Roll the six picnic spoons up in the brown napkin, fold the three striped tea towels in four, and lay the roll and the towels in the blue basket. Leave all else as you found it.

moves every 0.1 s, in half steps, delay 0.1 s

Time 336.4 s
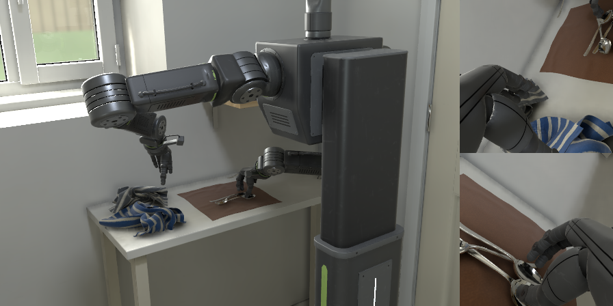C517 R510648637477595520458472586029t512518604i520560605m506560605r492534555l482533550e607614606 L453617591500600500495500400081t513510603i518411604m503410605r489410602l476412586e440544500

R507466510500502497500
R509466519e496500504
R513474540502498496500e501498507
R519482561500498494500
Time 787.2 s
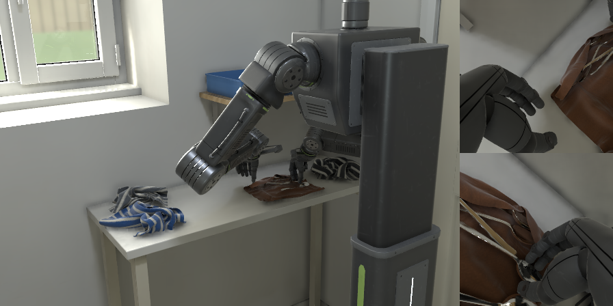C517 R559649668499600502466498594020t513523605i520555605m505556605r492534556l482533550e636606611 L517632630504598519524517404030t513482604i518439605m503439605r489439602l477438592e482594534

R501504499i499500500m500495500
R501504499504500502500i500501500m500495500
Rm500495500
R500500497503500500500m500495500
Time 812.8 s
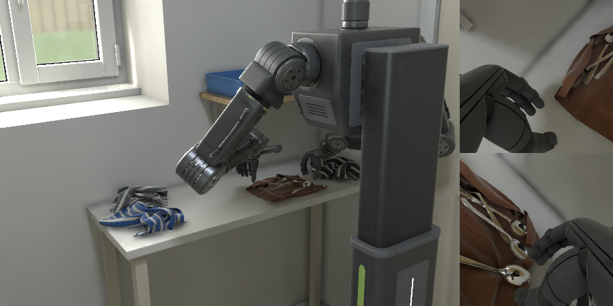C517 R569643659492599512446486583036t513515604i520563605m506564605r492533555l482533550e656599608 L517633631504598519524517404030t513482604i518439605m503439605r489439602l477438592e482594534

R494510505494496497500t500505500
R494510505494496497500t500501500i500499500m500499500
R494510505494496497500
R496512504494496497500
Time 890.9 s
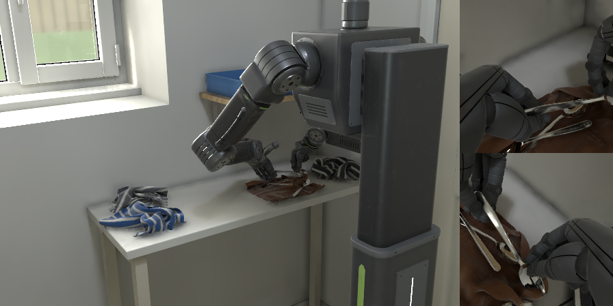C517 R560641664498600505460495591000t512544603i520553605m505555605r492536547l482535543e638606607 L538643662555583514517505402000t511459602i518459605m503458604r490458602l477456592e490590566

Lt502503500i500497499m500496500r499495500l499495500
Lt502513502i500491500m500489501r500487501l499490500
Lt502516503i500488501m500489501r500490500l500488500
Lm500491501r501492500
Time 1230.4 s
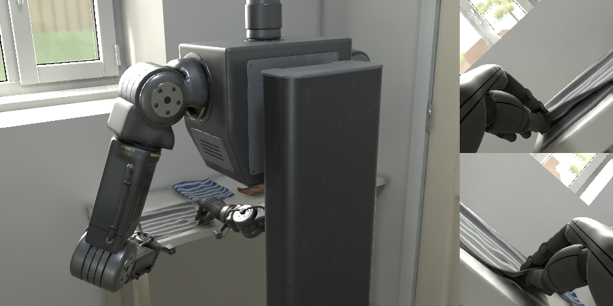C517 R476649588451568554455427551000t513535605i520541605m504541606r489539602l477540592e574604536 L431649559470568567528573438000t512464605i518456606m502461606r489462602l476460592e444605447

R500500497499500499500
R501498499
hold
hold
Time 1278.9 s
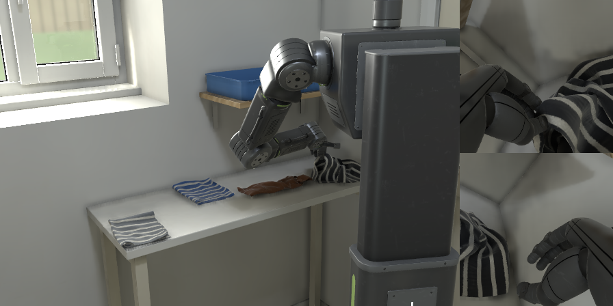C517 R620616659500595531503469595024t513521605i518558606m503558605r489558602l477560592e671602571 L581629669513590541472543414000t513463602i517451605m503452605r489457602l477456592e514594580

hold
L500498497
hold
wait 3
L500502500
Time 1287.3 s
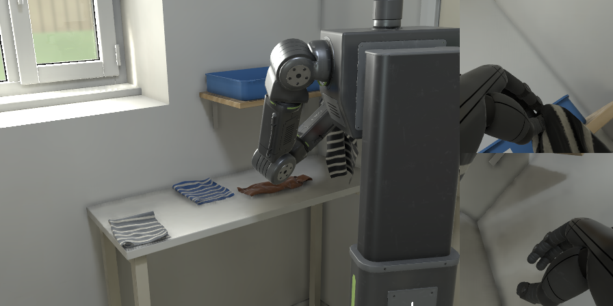C517 R631626660497579561497439579024t513521605i518557606m503558605r489558602l477560592e676603553 L590562650503543590498590457000t513463602i517451605m503452605r489457602l477456592e530603571

B496508510
B491520524
B485533540
L483496491 B480543554
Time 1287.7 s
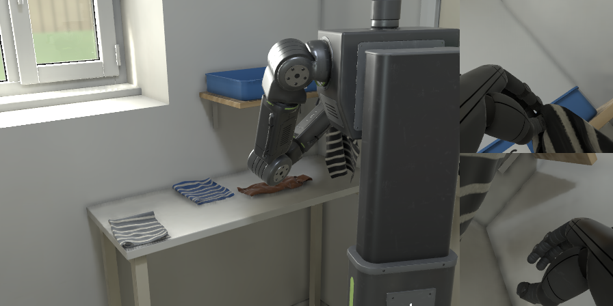C517 R621627659494579561494439579024t513521605i518557606m503558605r489558602l477560592e672603554 L581562648498544590500590456000t513463602i517451605m503452605r489457602l477456592e525603567

B476550563
B473555569
Lm501506498 B471557572
B471556571
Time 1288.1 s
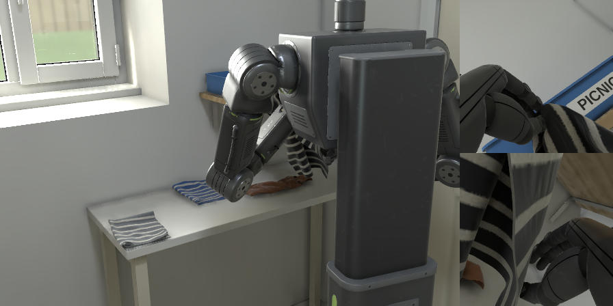C517 R574626648483579559479439576024t513521605i518557606m503558605r489558602l477560592e647603555 L536562629482543588509590457000t513463602i517451605m503452605r489457602l477456592e500603542

B474551566
Lm500507497 B478545557
B483536546
R506502503500500500500 B488525532
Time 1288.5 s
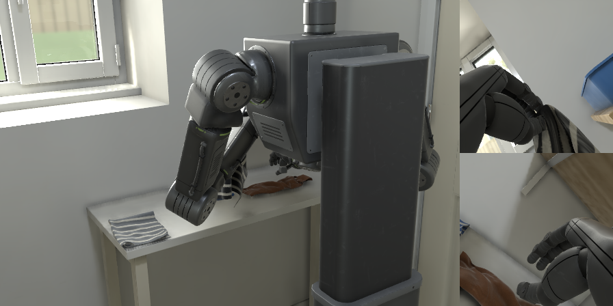C517 R533626629473579555465438571024t513521605i518557606m503558605r489558602l477560592e621603551 L499561602466543584516590460000t513463603i517451605m503452606r489457602l477456592e479603510

Lt502485493 B494512516
hold
hold
hold
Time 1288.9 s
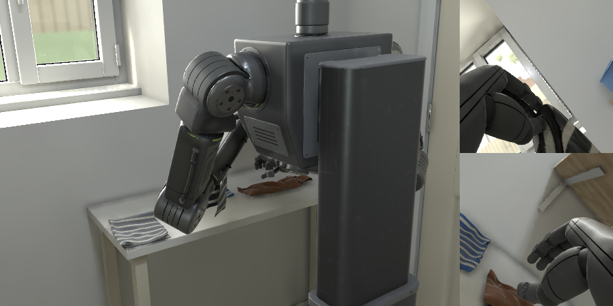C517 R525626624471579554462438569024t513521605i518557606m503558605r489558602l477560592e613603549 L492561596463543582518590461000t513463602i517451605m503452606r489457602l477456592e474602499

hold
hold
hold
hold
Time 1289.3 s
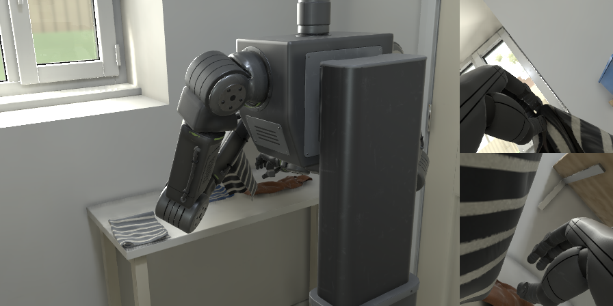C517 R525626624471579554462438569024t513521605i518557606m503558605r489558602l477560592e613603549 L492561597463543582518590461000t513463602i517451605m503452606r489457602l477456592e474603499

hold
hold
hold
hold
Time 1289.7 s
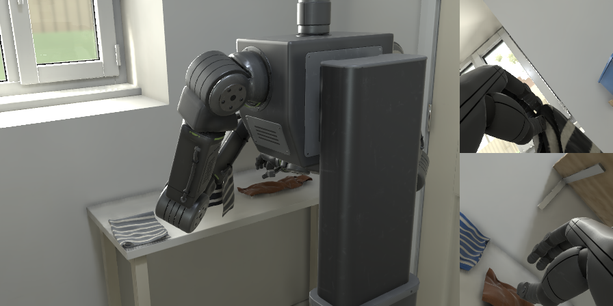C517 R525627624471579554462439569024t513521605i518557606m503558605r489558602l477560592e613603549 L493562597462543582518590460000t513463602i517451605m503452606r489457602l477456592e474603499

hold
hold
hold
hold
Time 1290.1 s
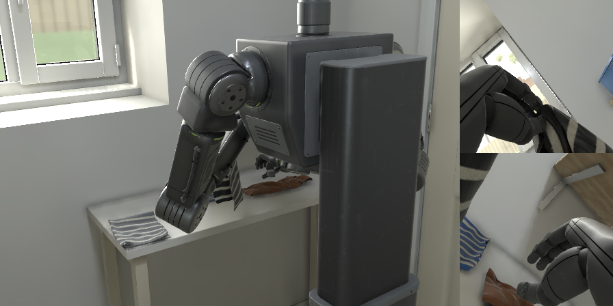C517 R525626624471579554462438569024t513521605i518557606m503558605r489558602l477560592e613603549 L493562597463543582518590460000t513463602i517451605m503452606r489457602l477456592e474603499

hold
hold
hold
hold
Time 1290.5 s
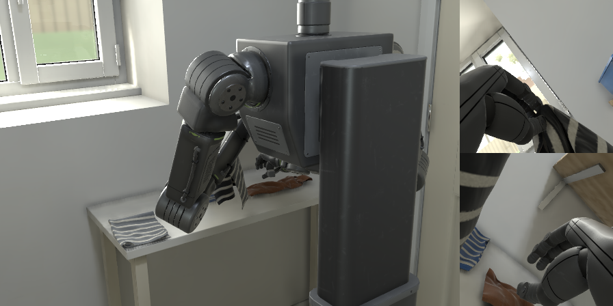C517 R525626624471579554462438569024t513521605i518557606m503558605r489558602l477560592e613603549 L493562597462543582518590460000t513463602i517451605m503452606r489457602l477456592e474603499

hold
hold
hold
hold
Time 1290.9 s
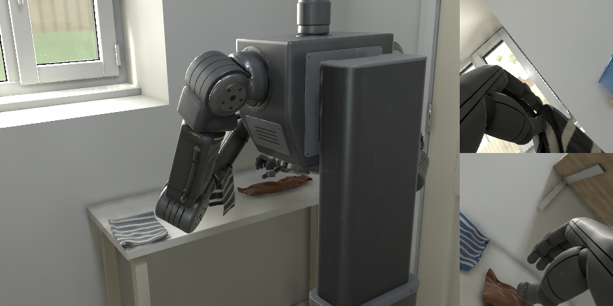C517 R525626624471579554462438569024t513521605i518557606m503558605r489558602l477560592e613603549 L493562597462543582518590460000t513463602i517451605m503452606r489457602l477456592e474603499

hold
hold
hold
hold
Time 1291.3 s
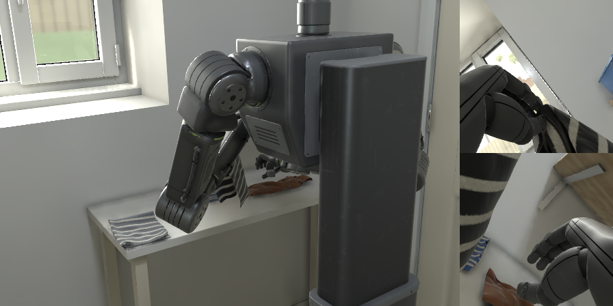C517 R525626624471579554462438569024t513521605i518557606m503558605r489558602l477560592e613603549 L493562597462543582518590460000t513463602i517451605m503452606r489457602l477456592e474603499

hold
hold
hold
hold
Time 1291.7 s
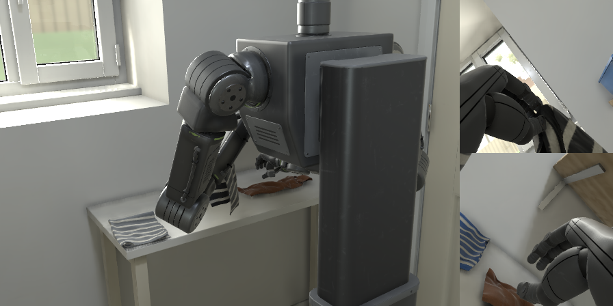C517 R525626624471579554462438569024t513521605i518557606m503558605r489558602l477560592e613603549 L493562597462543582518590460000t513463602i517451605m503452606r489457602l477456592e474603499

hold
hold
hold
hold
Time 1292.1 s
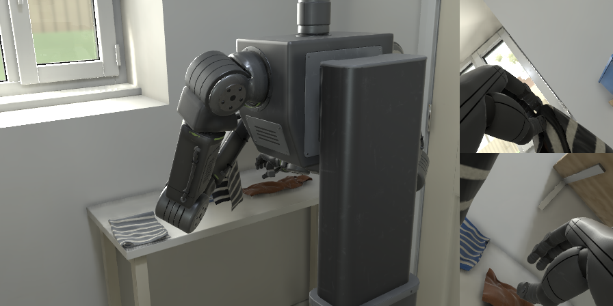C517 R525626624471579554462438569024t513521605i518557606m503558605r489558602l477560592e613603549 L493562597462543582518590460000t513463602i517451605m503452606r489457602l477456592e474603499

hold
hold
hold
hold
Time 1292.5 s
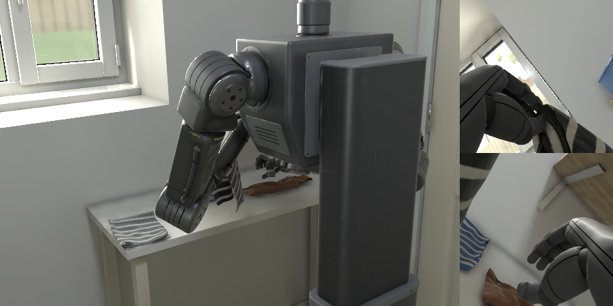C517 R525626624471579554462438569024t513521605i518557606m503558605r489558602l477560592e613603549 L493562597462543582518590460000t513463602i517451605m503452606r489457602l477456592e474603499

hold
hold
hold
hold
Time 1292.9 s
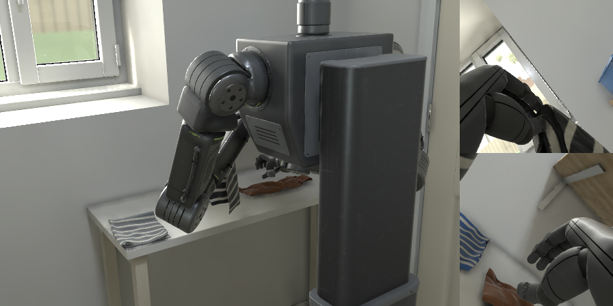C517 R525626624471579554462438569024t513521605i518557606m503558605r489558602l477560592e613603549 L493562597462543582518590460000t513463602i517451605m503452606r489457602l477456592e474603499

hold
hold
Rm500499500 L476496509499498499500
L450494523496498498500
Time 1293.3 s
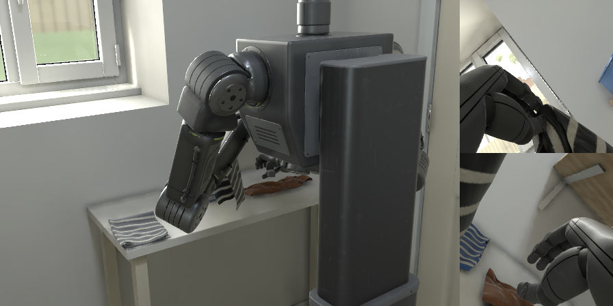C517 R525626624471579554462438569024t513521605i518557606m503558605r489558602l477560592e613603549 L492562597463543582518590460000t513463602i517451605m503452606r489457602l477456592e474603499

L431492532494498497500
L424492533493498496500
L424490533493496496500r500501500e457474519
L424490533493496496500
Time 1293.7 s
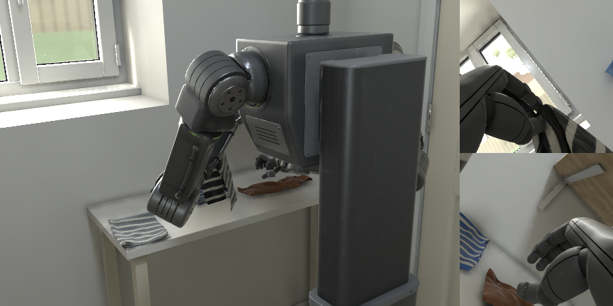C517 R525626624471579554462439569024t513521605i518557606m503557605r489558602l477560592e613603549 L481561602462547580520588458000t513463603i517451605m503452606r489457602l477456592e469600501

L427490533494496497500
L428494535492496497500
L431496535492496497500
L433500533493494496500
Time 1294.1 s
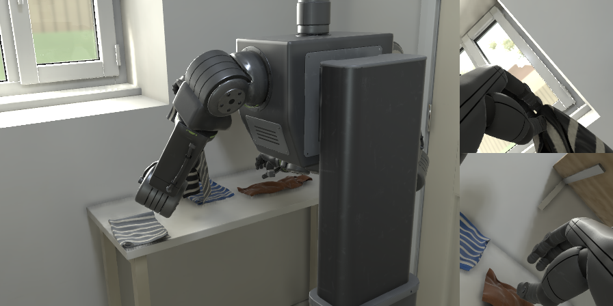C517 R525626624471579554462438569024t513521605i518557606m503557605r489558602l477560592e613603549 L468560609462551577523586454000t513463603i517451605m503452606r489458602l477456592e462595504

L437506532494494497500
L442512532494492497500e484480518
L445516532494492497500
L450520531494490497500
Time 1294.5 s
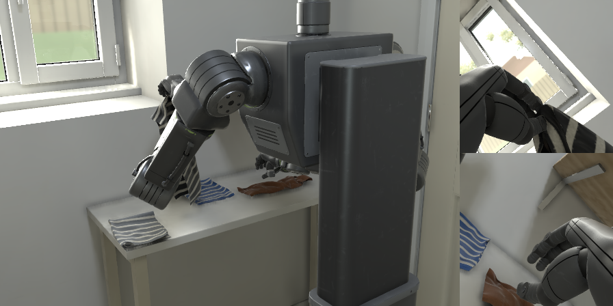C517 R525626624471579554462438569024t513521605i518557606m503557605r489558602l477560592e613603549 L457561615460555573527583452000t513463603i517451605m503452606r489458602l477456592e459592507

R502500496 L458524529494490497500
L468530522493490496500
R504500493501498501500 L486536511493492496500
R506502492501496501500 L500542500492494494500
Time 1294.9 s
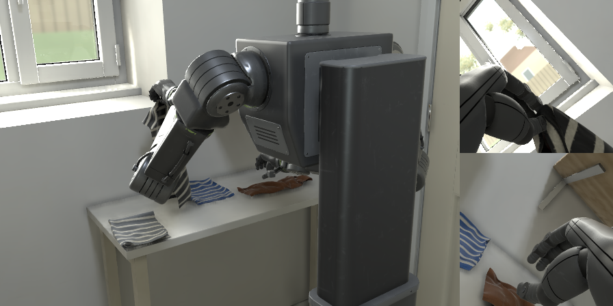C517 R525627624470579554462438569024t513521605i518557606m503557605r489558602l477560592e613603548 L450566620457559568531581450000t513463603i517451605m503452606r489458602l477456592e459590510

R507502490504494502500 L513548493492494494500e504506496
R509504492504494502500 L519550488492492494500e497502494
R509504492504494502500 L523552486492492494500e500504494
R507504490503494503500 L523552486492492494500
